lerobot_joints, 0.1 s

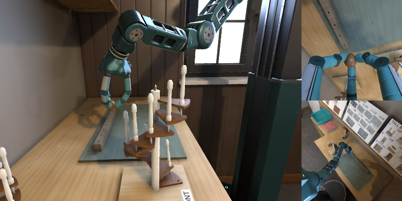R joints -33 39 62 -41 -87 -96, 582 235 168, 14 7 -99, -64 77 -4, 20, tips 0 -21 151, 14 8 150, -15 9 151. Torso joints 830. Base. Camera 473 779 337, -3 -96 -28, -100 3 -1
{"j1.pos": -32.9, "j2.pos": 38.7, "j3.pos": 61.9, "j4.pos": -40.8, "j5.pos": -86.6, "j6.pos": -96.4, "grip.pos": 14, "thumb_x.pos": 0.0, "thumb_y.pos": -21.1, "thumb_z.pos": 151.2, "index_x.pos": 13.8, "index_y.pos": 8.0, "index_z.pos": 150.4, "middle_x.pos": -15.5, "middle_y.pos": 8.9, "middle_z.pos": 150.7, "t1.pos": 829.9, "forward.pos": 0.0, "left.pos": 0.0, "turn_left.pos": 0.0}

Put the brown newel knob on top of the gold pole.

{"j1.pos": -36.5, "j2.pos": 35.2, "j3.pos": 73.0, "j4.pos": -38.2, "j5.pos": -85.1, "j6.pos": -107.8, "grip.pos": 4, "thumb_x.pos": 0.0, "thumb_y.pos": -1.2, "thumb_z.pos": 141.2, "index_x.pos": -7.1, "index_y.pos": -6.0, "index_z.pos": 136.4, "middle_x.pos": 7.0, "middle_y.pos": -6.0, "middle_z.pos": 135.7, "t1.pos": 829.8, "forward.pos": 0.0, "left.pos": 0.0, "turn_left.pos": 0.0}
